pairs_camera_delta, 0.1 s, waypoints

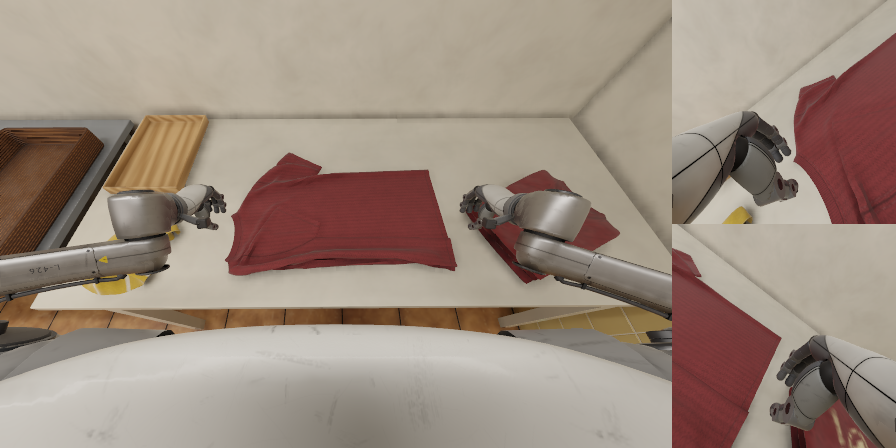R 358 -19 645, 0 46 89, 0 -89 46, 33, tips 14 26 134, 25 75 135, 6 75 135, -11 76 131. L -319 -18 644, 0 47 88, -1 88 -47, 34, tips 14 -25 134, 25 -76 135, 6 -75 136, -11 -76 131. Base. Head 0 60. Camera 675, 0 -49 -87

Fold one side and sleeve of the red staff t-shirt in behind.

R: position x=-14 y=+39 z=+0 grip=-10 thumb thumb_x=+0 thumb_y=+5 thumb_z=+0 index index_x=+0 index_y=-6 index_z=+0 middle middle_x=+0 middle_y=-5 middle_z=+0 ring ring_x=+0 ring_y=-6 ring_z=+0 | L: position x=+9 y=+40 z=-1 rotation rx=+0.3 ry=+0.0 rz=+0.0 grip=-10 thumb thumb_x=+1 thumb_y=-5 thumb_z=+0 index index_x=+0 index_y=+5 index_z=+0 middle middle_x=+0 middle_y=+5 middle_z=+0 ring ring_x=+0 ring_y=+6 ring_z=+0 | base forward=+0 left=+0 turn_left=+0.0 | head pan=-0.9 tilt=-0.2
